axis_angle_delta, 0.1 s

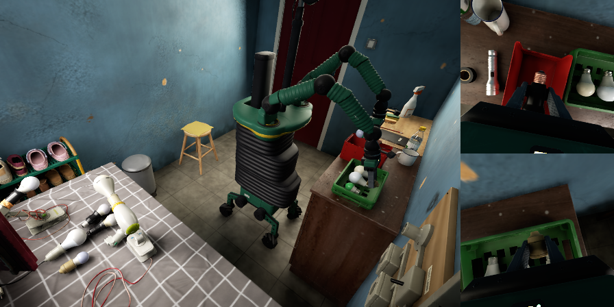R 664 -148 178, 34 0 -94, 1 -100 0, 36. L 565 179 243, 17 -1 -98, -3 -100 0, 45. Base. Camera 672 -1278 928, -52 63 -57, 75 66 4

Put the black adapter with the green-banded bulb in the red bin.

right position: -0.1 0.0 -0.1; gripper: 2.6
left position: 0.0 0.0 -0.3; gripper: 3.5
base: 0.0 0.0 0.0
